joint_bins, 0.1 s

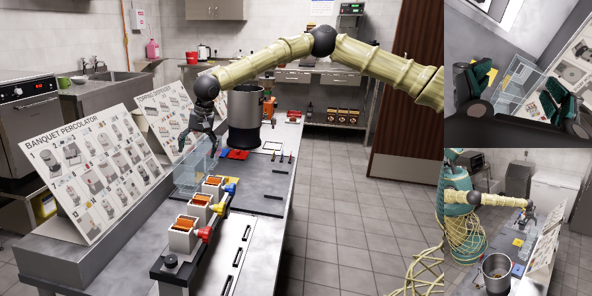R joints 113 23 54 77 -71 -66 -53, 934 -122 198, 18 -4 -98, 97 15 17, 100. Torso joints 616. Base. Camera 642 829 614, 19 -91 -38, -98 -21 0

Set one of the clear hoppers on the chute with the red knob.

124 125 129 115 137 121 127 227 128 128 128 128
